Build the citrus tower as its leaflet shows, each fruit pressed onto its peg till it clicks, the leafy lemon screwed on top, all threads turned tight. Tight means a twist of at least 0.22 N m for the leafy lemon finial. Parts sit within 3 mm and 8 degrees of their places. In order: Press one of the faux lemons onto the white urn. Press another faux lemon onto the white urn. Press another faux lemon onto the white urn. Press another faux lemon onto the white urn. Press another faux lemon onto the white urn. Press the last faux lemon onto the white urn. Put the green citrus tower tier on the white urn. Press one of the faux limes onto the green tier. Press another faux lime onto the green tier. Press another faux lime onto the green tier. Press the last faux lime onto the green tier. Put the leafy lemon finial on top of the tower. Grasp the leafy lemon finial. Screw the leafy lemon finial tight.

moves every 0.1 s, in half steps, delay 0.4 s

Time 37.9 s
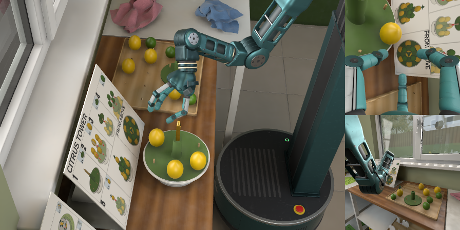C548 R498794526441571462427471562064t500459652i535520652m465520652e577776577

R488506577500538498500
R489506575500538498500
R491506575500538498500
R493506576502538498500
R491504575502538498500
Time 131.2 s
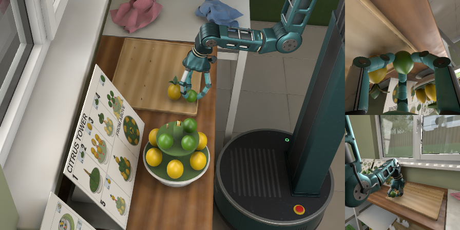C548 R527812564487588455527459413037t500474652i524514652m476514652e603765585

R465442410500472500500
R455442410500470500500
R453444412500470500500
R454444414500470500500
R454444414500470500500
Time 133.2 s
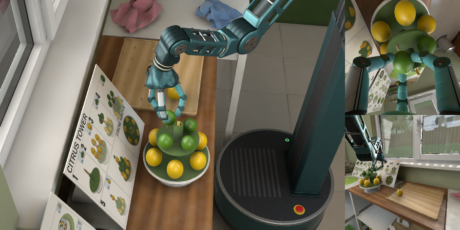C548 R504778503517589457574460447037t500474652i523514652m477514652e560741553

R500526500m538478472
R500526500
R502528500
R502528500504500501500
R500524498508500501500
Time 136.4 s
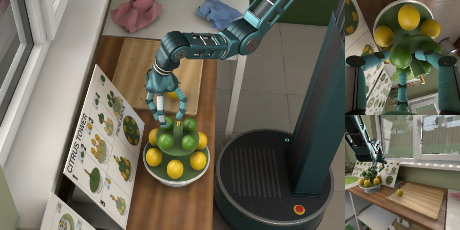C548 R503779505516590460575463446058t500463652i532519652m468519653e560741553

R512538607519490509500i501501500
R512542605519490509500
R515544603519490509500
R515544603519492509500
R517546602519492509500t500499500m499501500
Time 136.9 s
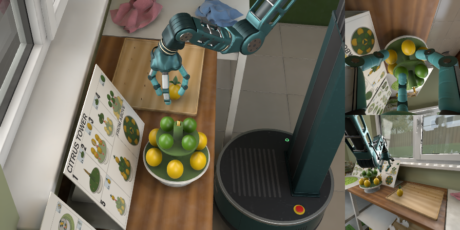C548 R505780532511596474581476446060t500461652i533519652m467519653e568751565

R515548599519492509500
R514548593519490509500
R512548571515492506500
R508544544509496505500
R503528519
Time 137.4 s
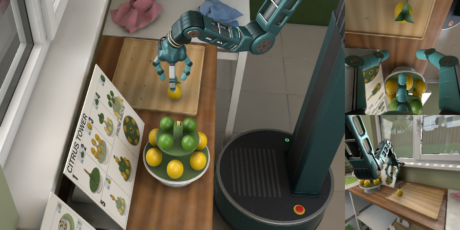C548 R509792559504599491587492451062t500461652i534520652m466520653e581760576

hold
hold
hold
hold
R500516500
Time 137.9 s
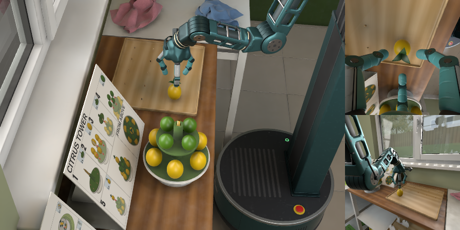C548 R511802573500600500589500454063t500460652i534520652m466520653e588762580

R500534500
R500548500
R500550500
R500550500
R500546500
R500542500
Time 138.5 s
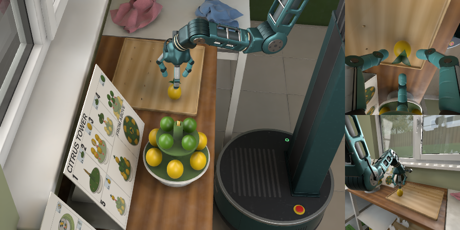C548 R511806573500600500589500454063t500460652i534520652m466520653e589763580

R500538500
R500524500
hold
hold
Rt500503500i498499500m503498500
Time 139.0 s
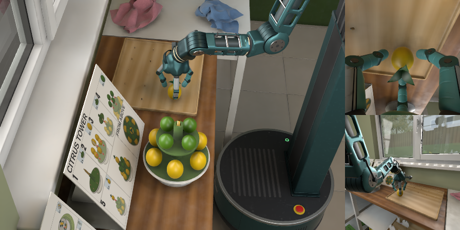C548 R511819573500600500589500454063t500460652i534520652m466520653e591763581

Rt500508500i493496500m508496500
Rt500503500i499499500m502499500
Rt500504499i494496498m506497498
Rt500502500i498499500m502499500
Rt500504500i496498500m504498500
Rt500504501i497498501m503498501
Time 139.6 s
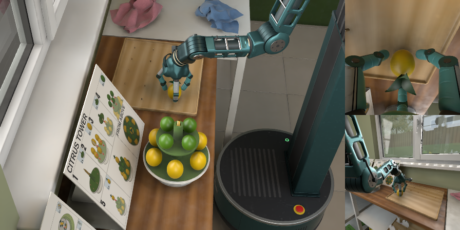C548 R511820573500600500589500454053t500465652i531518652m470518653e591763581

Rt500502500i499500500m501500500
Rt500503498i495497498m505497498
Rt500508497i490494496m510494496
Rt500510496i487492494m513492494
Rt500510497i488493495
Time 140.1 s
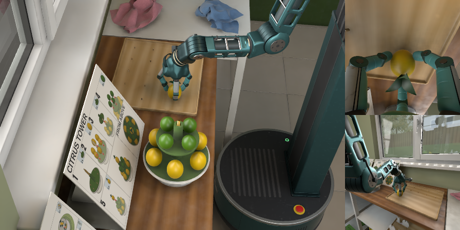C548 R511820573500600500589500454046t500469652i527516652m473515652e591763581

hold
Rm512493496
hold
hold
R500492500e500492500
R500476500e500478500
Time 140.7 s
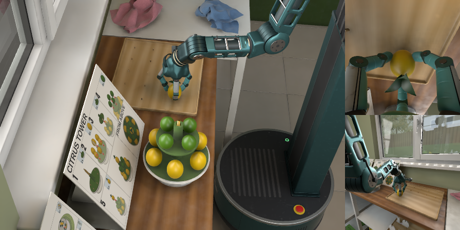C548 R511821573500600500589500454043t500469652i526515651m475515651e591763581

R500460500e500464500
R502448500e500458500
R502446500e500456500
R500454500e498456500
R500456500e498456500
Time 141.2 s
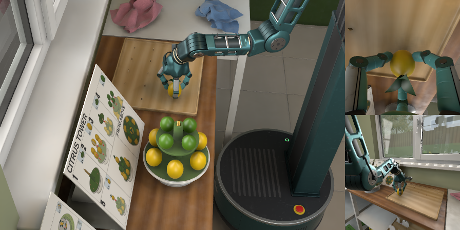C548 R511816573500600500589500454043t500469652i526515651m474515652e591759581

R500456500e498456500
R500456500e500456500
R500458500e498456500
R500462500e498456500
R500472500e500458500
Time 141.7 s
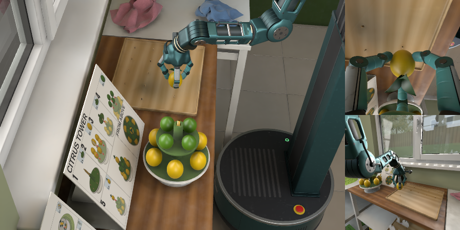C548 R511803573500600500589500454043t500469652i526515651m474515652e591748581

hold
hold
hold
hold
hold
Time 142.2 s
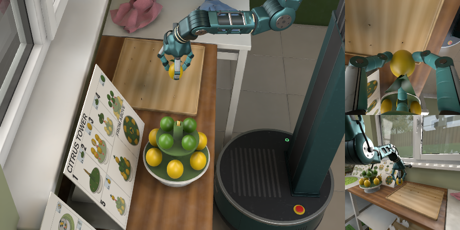C548 R511795573500600500589500454043t500469652i526515651m474515652e591737581

R501488480500492500500
R500478458500484498500
R498468431500476498500
R496462417500470498500
R498456407500466500500
R501454403500464498500
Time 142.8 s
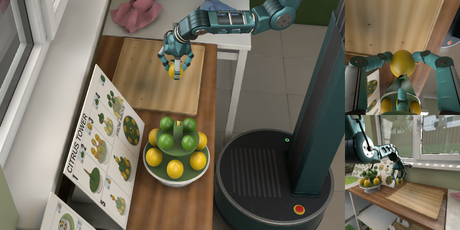C548 R511794570500600500590500457043t500469652i526515651m474515652e590738580

R499454403498464498500
R498454405498464498500
R500456405498466500500
R501454403498466500500
R501454403498464500500
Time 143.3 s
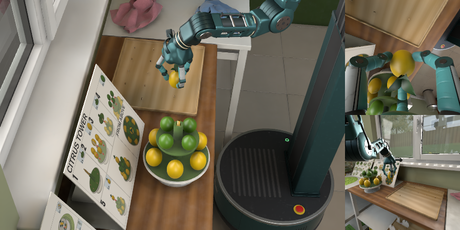C548 R511782545501600501599499488043t500469652i526515651m474515652e585735573

R503454403500464500500i489493496m511492495
R503454403500466500500i489493496m511492495
R502454405498466500500i489492496m511492495
R502454407498466502500i489492496m511492495
R503460413498468502500i489492496m511492495
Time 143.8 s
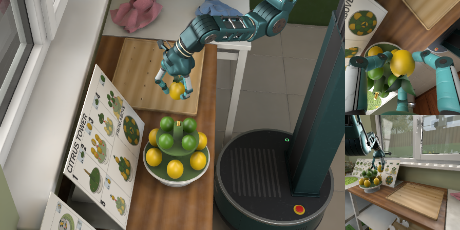C548 R511772522501600501599499516043t500469652i526515651m474515652e578730561

R503474430498474502500i489492496m511492495
R502490450498480500500i489492496m511492495
R502498474i489492496m511492496
Ri489492496m511492496
R500498500i489492496m511492496
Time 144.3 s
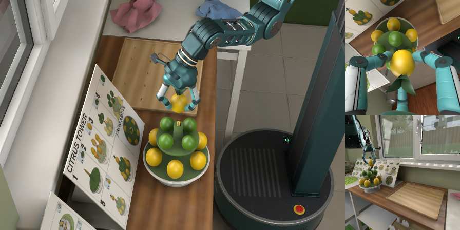C548 R512761497500600501589500547043t500469652i526515652m475515652e573722549

Ri489492496m511492495
R500500500i489492496m511492495
R500512500i489492496m511492495
R500522502i489492496m511492496
R502524502i489492496m511492496
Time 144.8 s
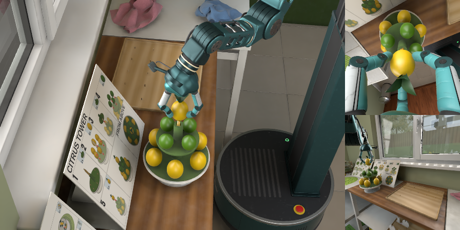C548 R512761494500600500586500550043t500469652i526515652m474515652e572721547

R500522502i489492496m511492496
R500520500i489492496m511492495
R500518500500508502500i489492496m511491495
R500510500500544502500i489492495m511491495
R500504500500584500500i489492495m511492495
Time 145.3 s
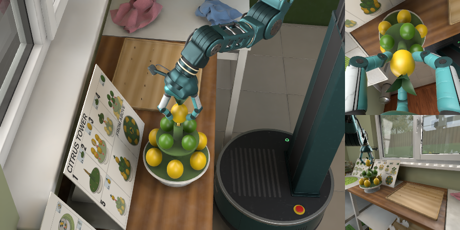C548 R512764494501600500586500550043t500469652i526515652m474515652e573722548

R500502500500606500500i490492496m511491496
R500500500500612500500i490492496m511491495
R500500500500612500500i490492496m511491495
R500500500500608500500i490492496m511491495
R500500500500596500500i490492496m511491495
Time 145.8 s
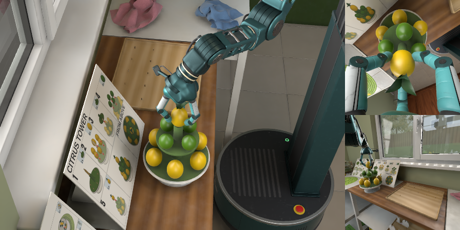C548 R512768494500600500599500513043t500469652i525515652m474515652e573719543

R498500500500582500500i490492496m511491495
R498500500500570500500t500508498i492494497m509493497
R500500500500544500500t500503499i497497499m503497499
R500498500500518498500t500499500i501500500m499500500
R500500500500504498500t500499500m499501500
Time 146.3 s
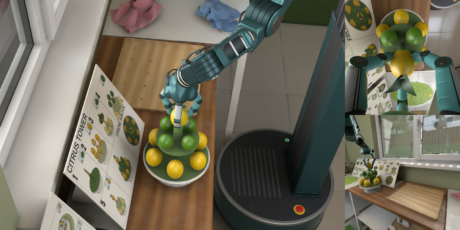C548 R512768494500600499570500428043t500469652i526515652m474515652e565703531

R500500500500498500500t500498500i501501500m499501500
R500500500500474500500t500498500i502501500m498501500
R500500500500446500500t500498500
R500500500500430500500
R500498500500416500500i501501500m499501500
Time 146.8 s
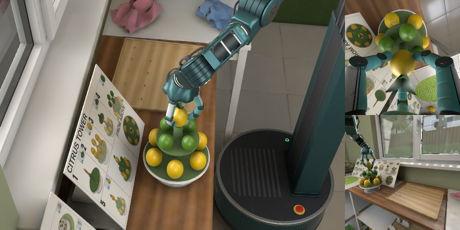C548 R512768494500600500548500412047t500468652i527516652m473516652e562695528

R500500500500400500500
R502500502500390500500m499501500
R501500504500388502500i499500500m501500500
R499500504498386502500t500504500i496498500m504498500
R500502502500386500500
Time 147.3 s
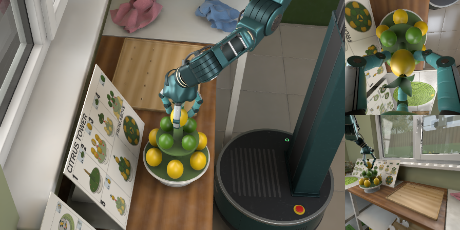C548 R512767493501600500592499461052t500466652i529517652m471517652e570712537

R498500502500418500500t500504500i496498500m504498500
R498502500t500501500i499499500m501499500
R500504500498524500500t500504499i493496498m507496498
R502504500500576500500t500508497i488493495m512493495
R500502500500606500500t500510496i486492494m514492494
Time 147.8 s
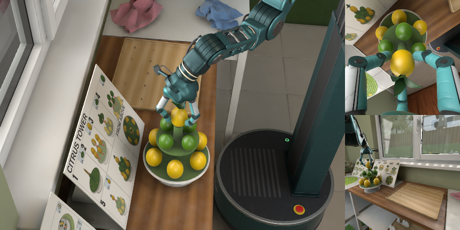C548 R512767494500600501588500547046t500468652i528516652m473516652e573722548

R500500500500614500500t500509497
R500500498500616500500
R500500498502616500500i488493495
R500498500502604500500
R498498498502586500500
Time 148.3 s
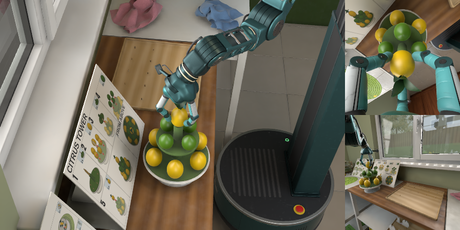C548 R512768494500600500600500503043t500471651i526515652m474515652e572718542

R498500498502574500500
R498498500500556500500t500504499i493496498m506496498
R500496500500530500500t500501500i499500500m500500501
Rt500499500i501500500m499501500
Rt500498500i501501500m499501500
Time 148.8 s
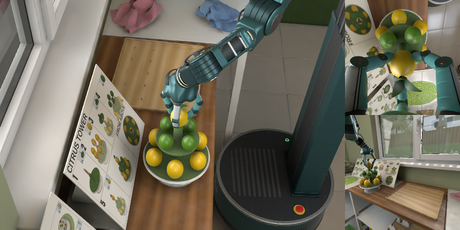C548 R512768494500600500564500423043t500471651i526515652m474515652e564700530

R500500500500484500500t500498500i501501500m498501500
R500500500500458500500t500498500i501501500m498501500
R500500500500436498500
R500498502500422500500t500498500i501501500m498501500
R502500502500406500500t500498500i502501500
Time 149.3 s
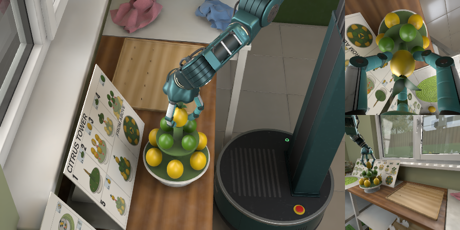C548 R512767494500600500551500414048t500468652i529517652m472516652e562697528

R502502502500394500500
R500500502500386500500m499501500
R500500502500386500500t500504500i496498500m504498500
R500500502500386500500
R500500502498404502500
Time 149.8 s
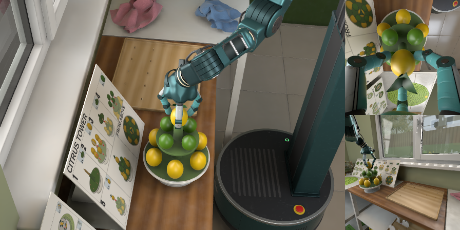C548 R512767493500600500593500462053t500465652i530517652m470517652e571715539

R498502502498444502500i499499500m501500500
R500504502500498500500t500503499i495497498m505497498
R502504500500556498500t500507498i490494496m511494496
R502502500500596498500t500510497i487492495m514492495
R500500498500614500500t500510497i489494496m513492495
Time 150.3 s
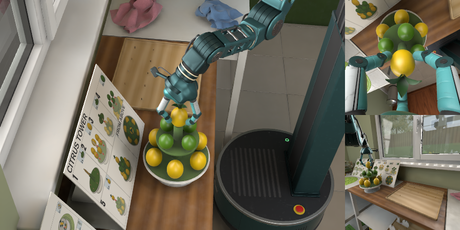C548 R512767494499600500585501553047t500468652i527516652m472516653e573722549

R500500498500616500500
R498500498500616500500
R498500498502608500500
R498500500502594500500
R498500498502580500500
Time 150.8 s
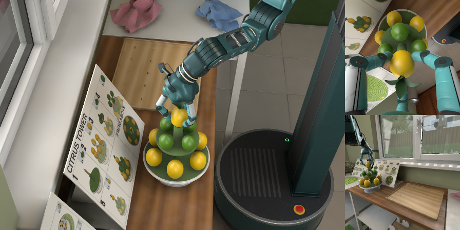C548 R512768494501600499598499480043t500469652i525514651m474515652e572716541

R498500500502568500500
R498500500500540500500
hold
hold
Rm511492496
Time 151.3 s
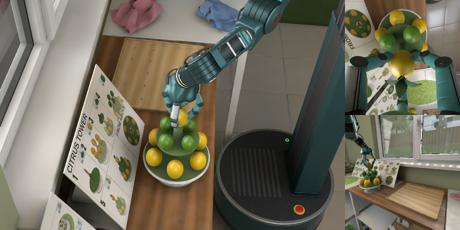C548 R512768494500600500554500416043t500469652i525514651m474515652e563698529

R498498500t500505498i495497498m505496498
Rt500499500i500500501m501500500
Ri501500500m499500500
R498500500500496500500t500498500i501501500m499501500
R498500500500472500500t500498500i501501500m498501500
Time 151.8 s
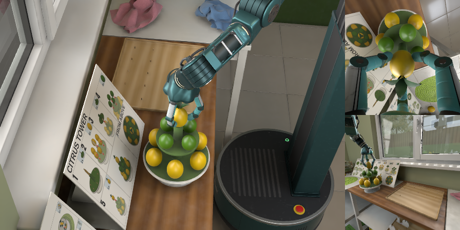C548 R512768494500600500549500413043t500469652i525515651m474515652e562696528

R500500500500446500500t500498500i501501500m498501500
R502500502500430500500i501500499
R502498502500416500500
R500500502500400500500
R500502502500388500500i501500500m499501500
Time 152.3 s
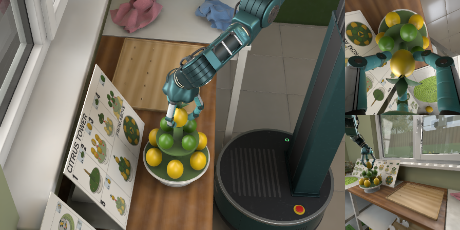C548 R512768493500600500559500420049t500466652i528516652m472516652e565702531

R500502502500386500500t500501500i501500501m501499500
R500500502500386500500t500504500i498499501m504498500
R500500502500388502500
R500500502500422502500t500504500i496498500m504498500
R500502502t500501500i499499500m501499500
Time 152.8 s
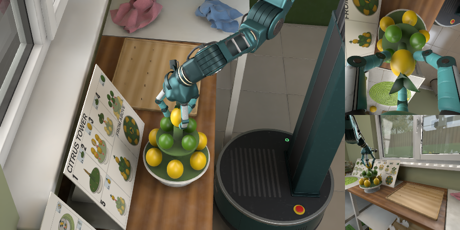C548 R512768494501600500600499502051t500466652i529517652m471517652e572719543

R500504502500530498500t500504499i494496498m507496498
R500504500498582498500t500508497i489494496m512493495
R500502500500608500500t500510496i487492495m515492494
R500500500500614500500
R500500498502616500500t500509497
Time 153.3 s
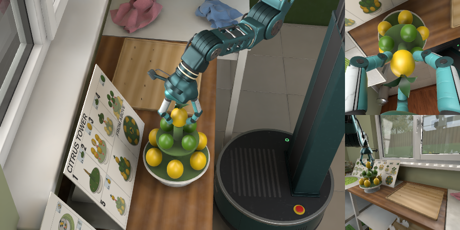C548 R512768494500600500585500552046t500469652i528516652m473516653e573722548

R500500498502614500500
R500500500502600502500
R500500500500584500500
R498500498500574500500t500508497m512493495
R498498500500554500500t500504499i494497498m506496498
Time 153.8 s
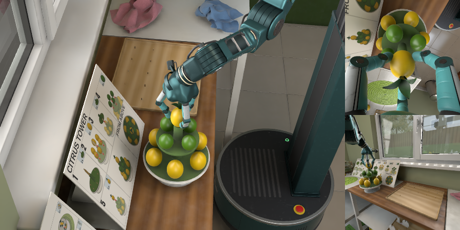C548 R512768494501600500592499460043t500471651i526515652m474515652e569711536

R498496500500526500500t500501500i500500501m500500501
Rt500499500i501500500m499500500
R500500500t500498500i501501500m499501500
R500500500500482500500i501501499m498501499
R500500498500456500500t500498500i501501500m498501500
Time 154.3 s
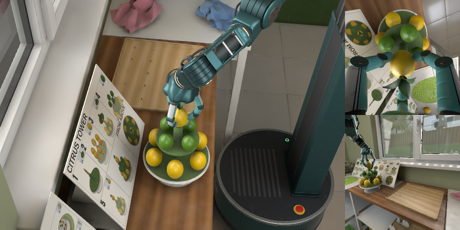C548 R512768494500600500549500413044t500470652i527515652m474515652e562695528

R500500500500438500500i501501500m498501500
R502500502500424500500
R502500502500406500500t500498500m498501500
R502500502500394500500i501501500
R500500502500388500500t500498500
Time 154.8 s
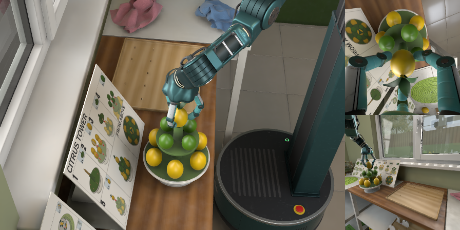C548 R512768493500600500564500423049t500467652i529517652m471516652e566704532

R500500502500386500500t500504500i496498500m504498500
R500500502500386502500t500504500
R500500502498402502500
R498502500498444500500i499500500m501500500
R500502500500498500500t500503499i496497498m505497498
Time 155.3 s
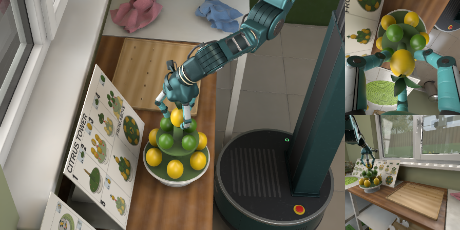C548 R512768494501600501599499512052t500466652i530517652m470517652e573719544

R502502500500558500500t500507497i490494496m510494496
R502502500500596500500t500510497i487492495m514492495
R500502500500612500500t500510497
R500500500500616500500
R498500498500616500500
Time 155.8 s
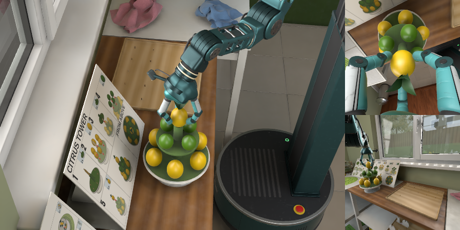C548 R512768494500600500592500539044t500469652i526515652m474515652e573722547

R498500498502610500500i489494496m512493495
R498500500502592500500
R498500500502578500500
R498500500500566498500t500507498i492495497m509494497
R498498500500542498500t500502499i497498499m503498499
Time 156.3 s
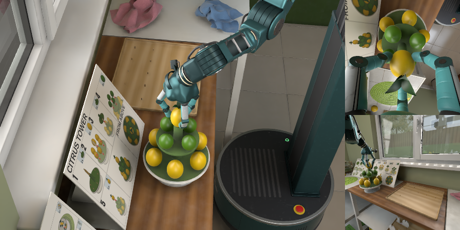C548 R512768494500600499583500444043t500470652i525515651m474515652e568710535

R498498500500518500500t500499500i501500500m499500500
Rt500499500m499501500
R500500500500496500500t500498500i501501500m498501500
R500500500500472498500t500498500i501501500m498501500
R500500500500446500500t500498500
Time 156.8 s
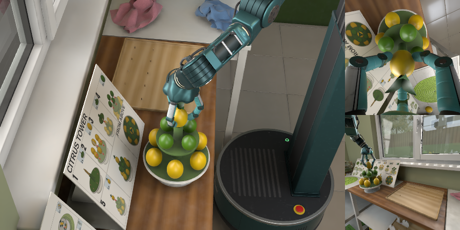C548 R512768494500600500549500413044t500469652i526515652m474515652e562695528

R500500502500432500500
R502500502500418500500t500501500
R502500502500400500500t500501500
R502500502500390500500
R500500502500386500500t500500501i500500501
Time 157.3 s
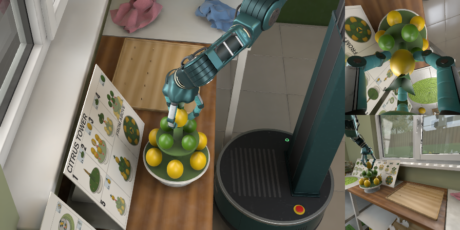C548 R512768493500600500568500427050t500466652i529516652m471517652e566706532

R498500502500386500500t500503501i497498501m503498501
R498500502500388502500t500504500
R498500502498418502500t500505500i496498500m504498500
R500502500t500503499i496497498m503498498
R500504500500524500500t500506498i490494496m509495496
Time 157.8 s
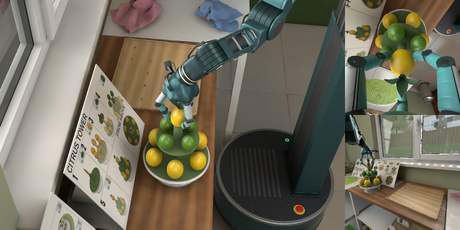C548 R512768494501600500599499510050t500466652i529517652m471517652e573720545

R502502500500576498500t500509496i485491493m514492494
R502502500500606498500
R500502500500614500500t500509497
R500500498502616500500
R500500498502616500500i486493495
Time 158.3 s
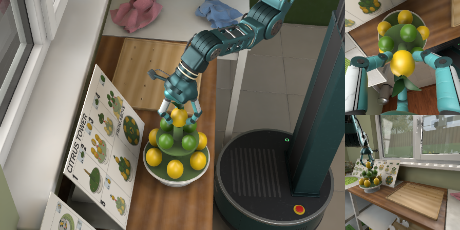C548 R512768494500600500591500541044t500471652i526515652m473515652e573721547

R500500498502604500500i486493495m513493495
R500500498502586500500
R498500498500574500500
R498500498500558500500
R500498500500532500500
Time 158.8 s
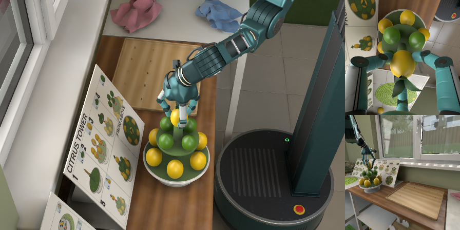C548 R512768494500600499579499438043t500471652i526515652m474515652e567708534

hold
hold
Rt500507498i488494496m511495496
Rt500503499i495498499m504498499
Rt500499500i501500500m499500500
